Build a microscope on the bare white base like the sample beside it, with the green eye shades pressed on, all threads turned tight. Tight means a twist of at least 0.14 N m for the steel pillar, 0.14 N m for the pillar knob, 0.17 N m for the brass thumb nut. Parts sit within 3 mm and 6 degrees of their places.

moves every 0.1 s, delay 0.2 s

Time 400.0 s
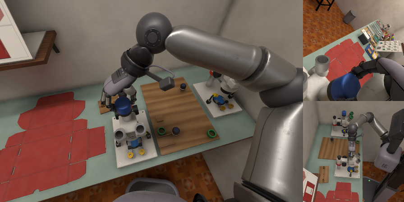C554 R476576301500600502406501466041t512511605i520565606m506565605r491536547e566550293

Rt500496500i500506500r500498505
Rr500498505
Rr500499505
Rr500499504
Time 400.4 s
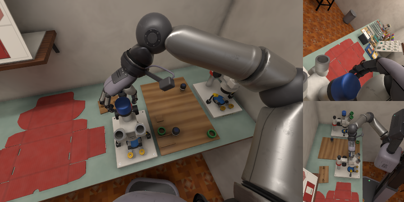C554 R476576301500600502406501466053t512506605i520572606m506571605r491534551e566550293

hold
R499499499r500500502
R499493499
R500484499
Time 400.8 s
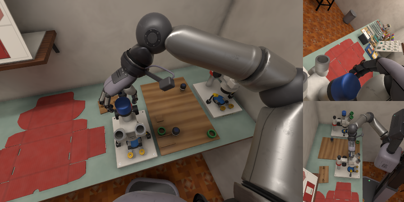C554 R476576301500600502406500466053t512506605i520572606m506572605r492534555e566550293

R500471501t500501500
R502457504
R505454510e490485498
R510462517
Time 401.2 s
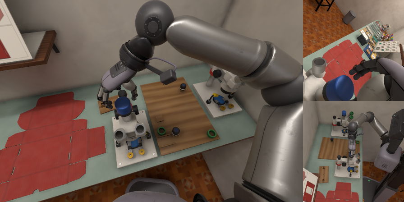C554 R476567301500600502406500467053t512506605i520572606m506572605r491534555e565547292

R517480524
R525499529
R532519527
R536537522
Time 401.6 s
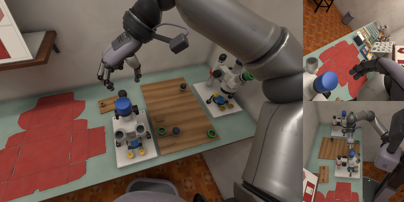C554 R482559309500600502406500466053t512507605i520572606m506572605r491534555e564545291

R537549513e534533493
R535557505499500500500
R532560499
R528562494
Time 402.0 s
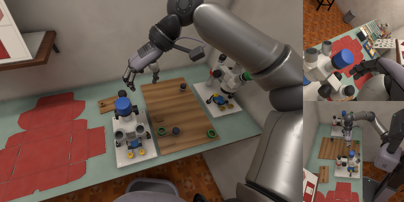C554 R492571315500600502406500466052t512507605i520572606m506572605r491534555e572552290

R525563491
R522564489e524530483
R518565489e522531483
R514566490e516530486
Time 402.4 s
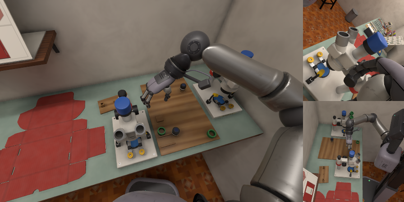C554 R503595313499600501406500466052t512507605i520572606m506572605r491534555e585565284

R511567491
R508567492499499499500
R505560494
R502549496e500520498
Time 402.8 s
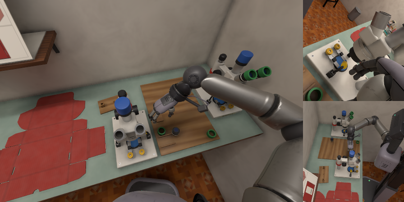C554 R508618310500600501406500466052t512507605i520572606m506572605r491534555e590575279

R501533498e500517498
R500517499e500509499
hold
hold
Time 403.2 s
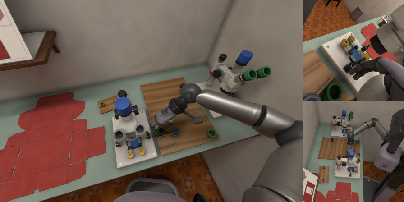C554 R509632309500600500406500466052t512507605i520572606m506572605r491534555e590581278

hold
R498514501
R497526502
R497531502
R498525501
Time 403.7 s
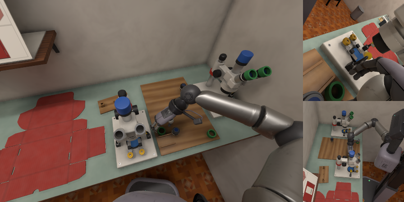C554 R509634309500600500406500466052t512507605i520572606m506572605r491534555e590582279

R499515500
hold
hold
Rt500504500i500497500m500496500
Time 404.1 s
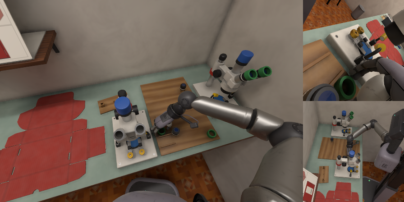C554 R508642310500600500406500466052t512507605i520572606m506572605r491534555e589584279

Ri500496500m500495500
Rt500504500i500496500
Rt500504500i500496500m500495500
Rt500504500i500495500m500495500
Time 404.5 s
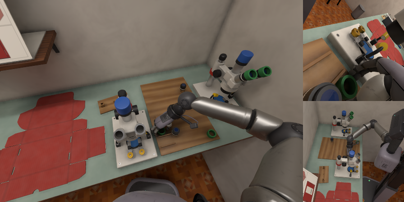C554 R508642310500600500406500466046t512510605i520569606m506568605r491534555e589584279

Rt500504500i500495500m500495500
Rt500504500i500495500m500495500
Rt500504500i500494500m500495500
Rt500504500i500494500m500495500
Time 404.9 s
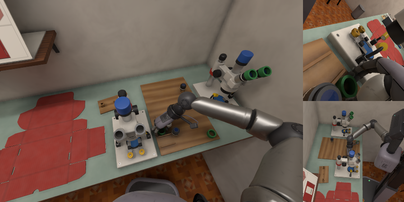C554 R508642310500600500406500466037t513514605i520564606m506563605r491534555e589584279

Rt500499500i500496500m500501500
Rt501508499i500497499m500498499
Rt501516497i499494498m499494498r500500498
Rt502523494i499491497m499491497
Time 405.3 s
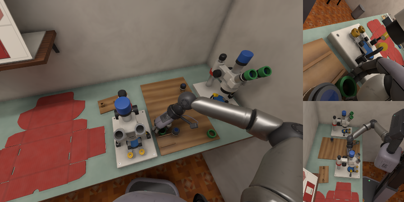C554 R508642310500600500406500466034t512514605i520560606m506560605r491534555e589584279

Rt502520495r500500497
Rt502521495i499488498m500490497
Rt502520495r500500498
Ri498488497r500500498
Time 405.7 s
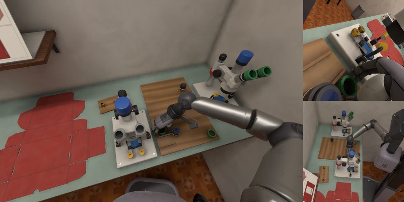C554 R508642310500600500406500466030t513517604i520561605m505559605r491534553e589584279

Rr500500498
hold
R499493499r500501498
R499481499
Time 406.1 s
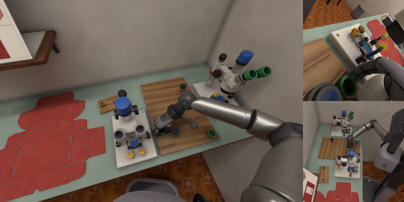C554 R508642310500600500406500466030t513517604i520560605m505559605r492534550e589584279

R503465498e506489495
R509452497r500501498e511483490
R519447495e516481483
R529451493e519483476
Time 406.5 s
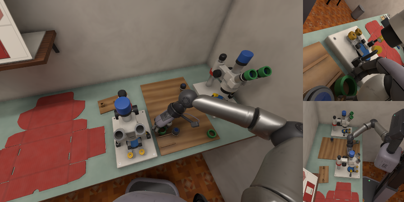C554 R509635309500600500406500466030t513517604i520560605m505559605r491535549e591581278

R533465491
R531483491
R523503494
R515519496
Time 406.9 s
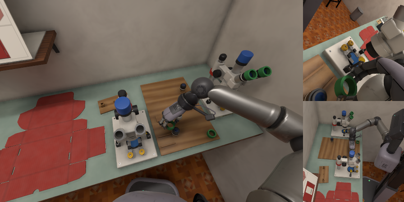C554 R519621307500600501406500466030t513517604i520560605m505559605r491536547e597577270

R508523498
R503516499
hold
hold
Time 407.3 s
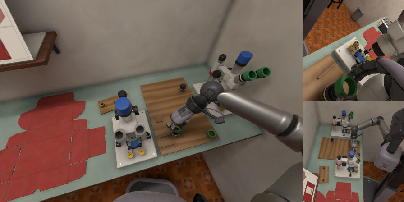C554 R524626306500600500406500466030t513517604i520560605m505559605r491536547e599578267

hold
hold
R497501501t502531489i498483495m500486494
R495502502t504539483i498478493m499481492
R496504502501500501500t504540482
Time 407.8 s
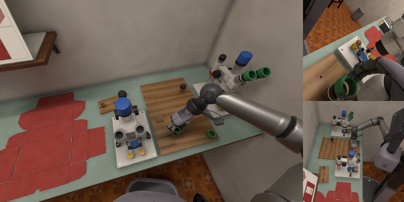C554 R524627306500600500406500466030t513517604i520560605m505559605r491536547e598578267

R497505502i497477492m499480491
R499506501
R499507500
R499507500
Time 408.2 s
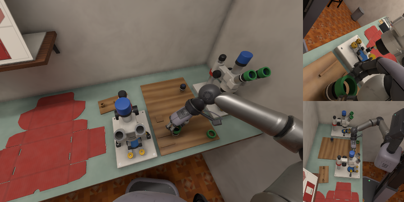C554 R523629307499600501406500466029t512518604i519560605m504559605r491536547e598579267

R499506500
R499507499
R499509499
R499510500
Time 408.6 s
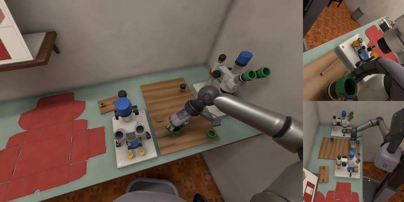C554 R523631307499600501406500466029t512518604i518560605m504559605r491536547e598579268

R499511500
hold
R500510500499500499500t506541481m500481492
R500510500
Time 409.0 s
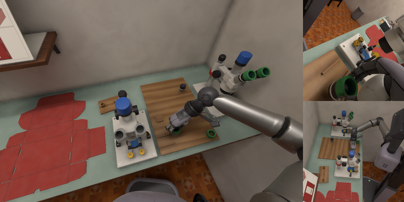C554 R523632308499600502406500466029t512517604i518559605m505558604r491536547e598580268

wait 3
R500512500
R500514500
hold
hold
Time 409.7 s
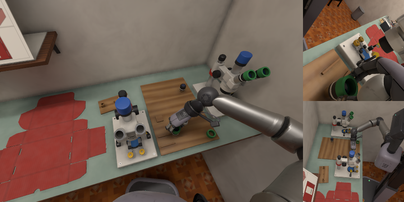C554 R523632308499600502406500466029t512517604i518559605m505558604r491536547e598580269

hold
R500504500t505536485i499481494m499484494
R500496500t504532488i500483495m500486495
R500488500t504530490i500485496m500487496
R500482500t503527492i499486497m500488497e501496499
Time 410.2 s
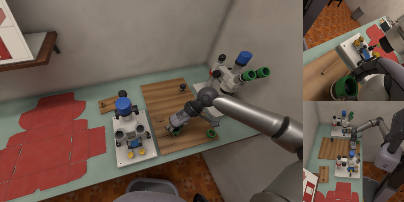C554 R523632307499600501406500466029t512517604i519559605m504558604r491536547e598579268

R499483499t503526493e501497499
Rt503524493i498487496m499488496e501499499
R499495499i498487497m500489496
Rt503524494i498488497m500490496
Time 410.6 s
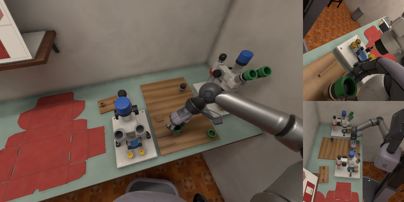C554 R523626307500600501406500466029t511516604i520559606m505558605r491536547e598577268

Rt503523494
hold
R498491499501498499500t503523494
R497476498504493498500
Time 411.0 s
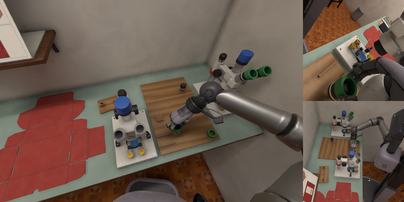C554 R523625307500600501406500466030t512516604i520559606m505558605r491536547e598577267

R494459494508488497500
R491446489510483496500
R486440483512481495500e494477509
R481439478512480495500e491477513
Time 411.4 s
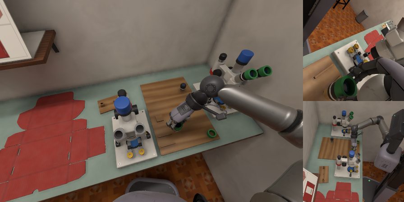C554 R522614305502600508411505455030t512516604i520559606m505558605r491536547e597572269

R477442473513480496500e489477514
R475445470513480497500
R472448467513480498500
R470450465513480499500
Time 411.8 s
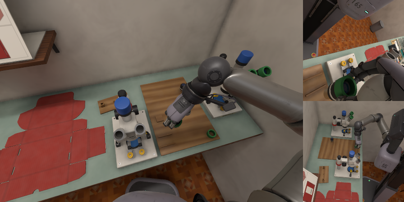C554 R515594298503597524424518437030t512516604i520559606m505558605r491536547e594565273

R467453463513480499500
R464456462513480500500
R463462464512481500500e469468518
R463471469511482501500
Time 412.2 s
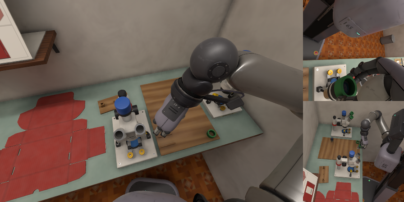C554 R505578286496592539441530425030t512516604i520559606m505558605r491536547e586553278

R468485479509485501500
R475500492507488502500
R484508500505492502500t502522495
hold
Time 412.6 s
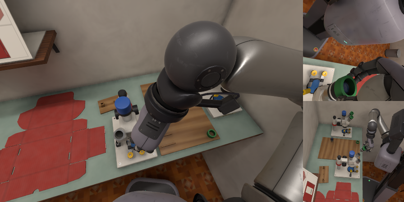C554 R494571278487587548455538419030t512516604i520559606m505558605r491536547e577545284

hold
R499501500
hold
hold
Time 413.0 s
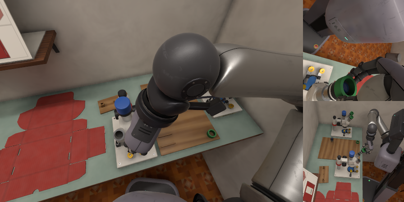C554 R492573279484585550458540419030t512516605i520559606m505557605r491536547e576545285

R497501500499499501500
R495502499499499502500
R495504500499499502500
R496505501
R497506503
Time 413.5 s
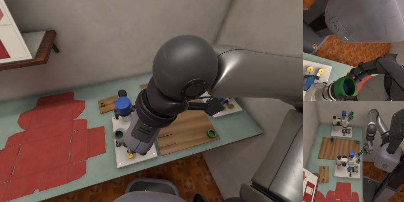C554 R491573279482586549458538418030t512516605i520559606m505557605r491536547e576546285

R498506503
R498505503
R498504503
hold
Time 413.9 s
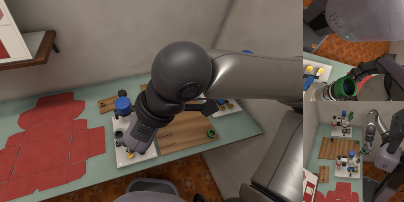C554 R490575280482586548458538418030t512516605i520559606m505557605r491536547e576547286

hold
R499500500
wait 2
R498505502
R497509505
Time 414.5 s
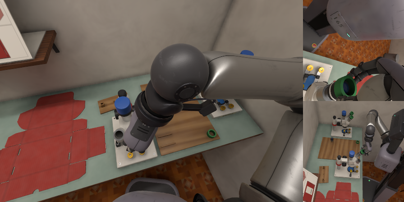C554 R490576280482586548458538418030t512516605i520559606m505557605r491536547e576548286

R497512506
R498510506
R498507504
hold
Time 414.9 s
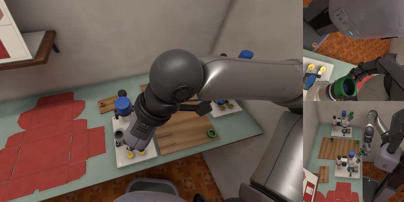C554 R489580282482586548458538418030t512516605i520559606m505557605r491536547e576549286

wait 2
Rt501512498i499494499m500495499
R499500500t500501500i500500501m500500501
Rt500499500i500502500m500502500
Rt500498500i500503500m500503500
Rt500497499i500504499m500504499
Rt500493500i500508500m500508500r500499502
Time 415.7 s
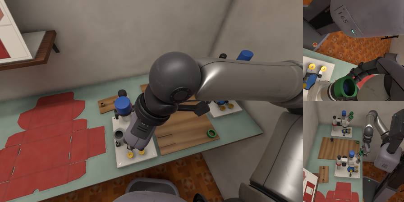C554 R489580283482586548458538418033t512513605i520560606m505559605r491536547e576549287

Rt500495500i500508500m500508500r500499504
Rt500498500i500505500r500499504
Rm500503500r500499505
Rr500499504
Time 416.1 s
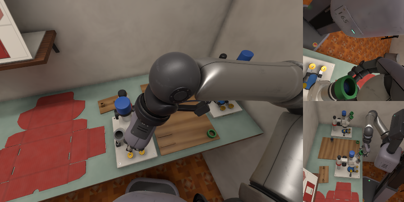C554 R489580283482586548458538418047t512508605i520568606m505567605r492535550e576549287

Rr500499504
R499499499r500500502
R500495497t500498500i500503500m500503500
R501488493
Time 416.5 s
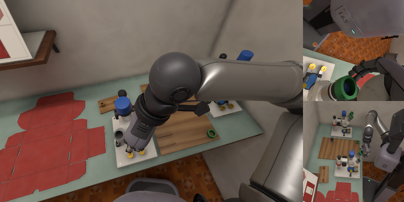C554 R489580283482586548458538418047t512509605i520569606m505568605r492533555e576549287

R504479489499501500500e501493496
R508470486497504499500e502490494
R515470490496507499500
R523478499495508498500
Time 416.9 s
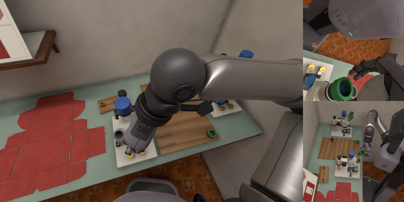C554 R490576280482586548457537418051t512507605i520572606m505571605r492534555e576547285

R533492511494509498500
R541506523492511498500
R547519529491513499500
R549527531491514499500
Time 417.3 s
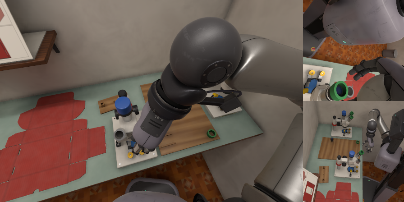C554 R499570281488589544450533420051t512507605i520572606m505571605r492534555e584549280

R549532530491514498500
R548535529491514498500e527531472
R547538527491514499500e524531471
R547540525491514500500
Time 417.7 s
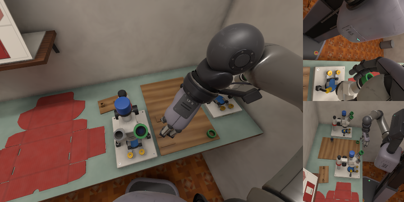C554 R514577290495593537439526425051t512507605i520572606m505571605r492534555e593557273

R547541522491514500500
R547541520491514500500
R547542518491514500500
R548544516491515500500
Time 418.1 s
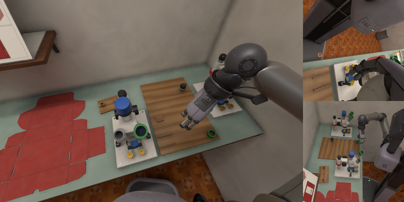C554 R532593299500597525426517435051t512507605i520572606m505571605r492534555e602569260

R547545513491515501500
R547546510492514502500
R545548507492514502500
R544550505492514502500
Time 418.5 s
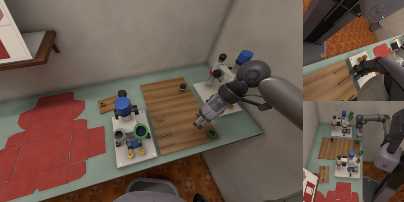C554 R549608305503599514416509447052t512507605i520572606m505571605r492534555e605573251

R537549503492513502500
R528545501493511502500
R517534500495508501500
R508519499497505500500
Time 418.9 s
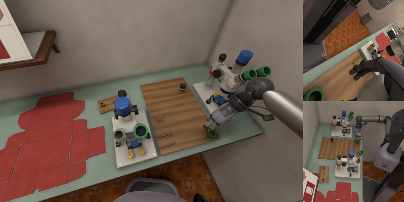C554 R563625306501600504408502461052t512507605i520572606m505571605r492534555e606576247

hold
R500501500500501500500
hold
hold
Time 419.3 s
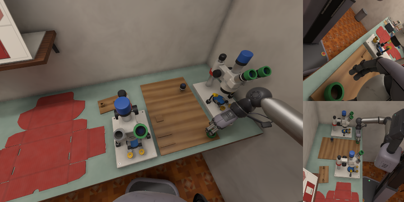C554 R567632306500600500406500466052t512507605i520572606m505571605r492534555e606577247

R499514502
R498526503
R498531503
R498525501
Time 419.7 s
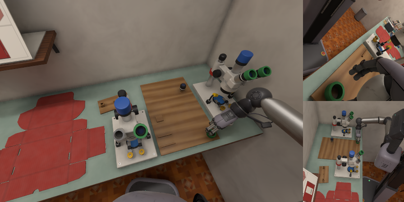C554 R567634307500600500406500466052t512507605i520572606m505571605r492534555e605577248

R499515500
hold
hold
Rt500504500i500497500m500496500
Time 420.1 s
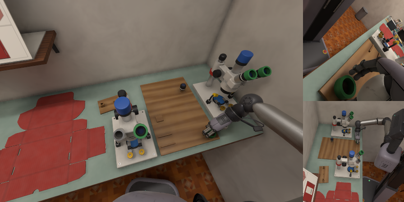C554 R566642307500600500406500466052t512507605i520572606m505571605r492534555e605579249

Rt500505500i500496500m500495500
hold
Rt500505500i500496500m500495500
Ri500495500m500495500
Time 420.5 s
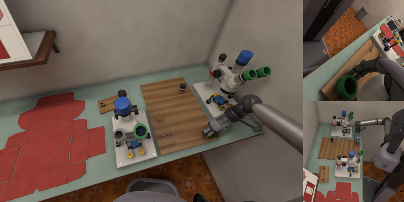C554 R566642307500600500406500466045t512511605i520569606m505568605r492534555e605579249

Rt500504500i500495500
R499499500t500504500i500494500m500495500
Rt500504500i500494500m501496500
Rt500499500i500494500m501495500
